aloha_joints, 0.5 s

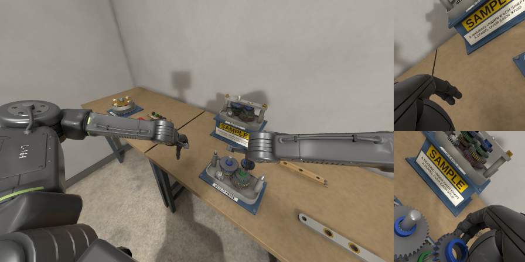R joints 112 20 -117 111 64 -70 104, 510 -22 164, 0 0 -100, 100 -9 0, 42, tips 13 11 105, 20 65 105, 5 65 105, -9 35 47, -18 35 43. L joints 114 65 -127 124 52 -58 78, 496 262 130, 0 0 -100, -100 -9 0, 75, tips 13 4 104, 20 -83 105, 5 -83 105, -8 -34 55, -17 -33 50. Torso joints 773. Base. Camera 134 36 576, 72 30 -62, 39 -92 0
[1.984, 1.131, -2.211, 2.164, 0.901, -1.021, 1.359, 0.93, 0.013, 0.004, 0.104, 0.020, -0.083, 0.105, 0.005, -0.083, 0.105, -0.008, -0.034, 0.055, -0.017, -0.033, 0.050, 1.960, 0.351, -2.037, 1.946, 1.118, -1.226, 1.814, 0.52, 0.013, 0.011, 0.105, 0.020, 0.065, 0.105, 0.005, 0.065, 0.105, -0.009, 0.035, 0.047, -0.018, 0.035, 0.043, 0.773, 0.000, 0.000, 0.000]

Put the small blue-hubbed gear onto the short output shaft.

[1.986, 1.132, -2.211, 2.164, 0.903, -1.020, 1.357, 0.92, 0.012, 0.004, 0.105, 0.020, -0.083, 0.105, 0.005, -0.083, 0.105, -0.008, -0.034, 0.055, -0.017, -0.033, 0.050, 1.955, 0.329, -2.030, 1.929, 1.121, -1.227, 1.820, 0.34, 0.014, 0.033, 0.100, 0.019, 0.054, 0.103, 0.005, 0.054, 0.102, -0.008, 0.035, 0.048, -0.018, 0.035, 0.043, 0.773, 0.000, 0.000, 0.000]
